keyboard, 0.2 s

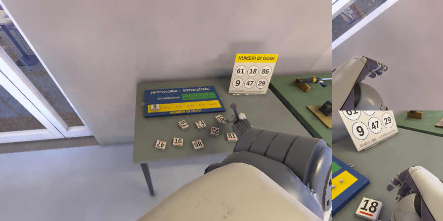R 353 648 519, -29 77 57, 89 0 46, 39, tips 15 10 125, 15 84 125, 6 43 74, -10 40 66, -22 39 60. L -341 119 259, 62 -11 78, 79 4 -62, 96, tips 15 12 123, 21 -106 124, 4 -106 125, -13 -107 122, -28 -104 102. Base. Head -40 48. Camera 712, 0 74 67, 100 0 0

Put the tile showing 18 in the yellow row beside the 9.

R> a2 f2 w5 x3 thumb 0 4 0 index 0 -5 0
